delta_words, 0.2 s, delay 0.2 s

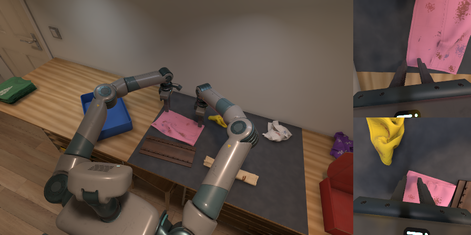R 179 879 758, 6 100 3, -32 4 -95, 33. L -29 880 881, 5 100 1, -22 2 -97, 33. Base. Camera 1820, 3 74 67, 100 -3 0

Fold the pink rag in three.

R right 3 down 8 away 8 tipnear 1 cw 13 tipleft 4 L right 6 down 8 away 6 cw 18 tipleft 3 B500500500
